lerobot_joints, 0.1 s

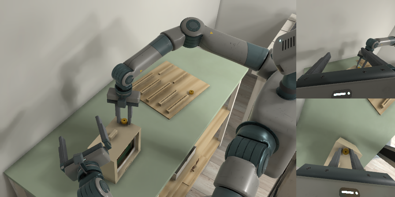R joints 102 -7 -107 72 -73 76 140, 603 158 185, 0 0 -100, -91 -42 0, 36. L joints -13 68 34 117 -64 41 -9, 570 437 408, 77 -63 -11, -54 -74 41, 128. Torso joints 723. Base. Camera 32 896 1223, 38 -61 -70, -83 -55 4
{"right_j1.pos": 102.0, "right_j2.pos": -7.0, "right_j3.pos": -107.5, "right_j4.pos": 72.2, "right_j5.pos": -72.7, "right_j6.pos": 75.8, "right_j7.pos": 140.4, "right_grip.pos": 28, "left_j1.pos": -12.6, "left_j2.pos": 68.3, "left_j3.pos": 33.9, "left_j4.pos": 116.8, "left_j5.pos": -63.5, "left_j6.pos": 40.6, "left_j7.pos": -9.5, "left_grip.pos": 100, "t1.pos": 723.3, "forward.pos": 0.0, "left.pos": 0.0, "turn_left.pos": 0.0}

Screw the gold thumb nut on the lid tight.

{"right_j1.pos": 100.4, "right_j2.pos": -6.7, "right_j3.pos": -105.0, "right_j4.pos": 72.1, "right_j5.pos": -75.3, "right_j6.pos": 77.9, "right_j7.pos": 108.9, "right_grip.pos": 28, "left_j1.pos": -12.6, "left_j2.pos": 68.3, "left_j3.pos": 33.9, "left_j4.pos": 116.8, "left_j5.pos": -63.5, "left_j6.pos": 40.6, "left_j7.pos": -9.5, "left_grip.pos": 100, "t1.pos": 723.3, "forward.pos": -0.1, "left.pos": 0.0, "turn_left.pos": 0.0}
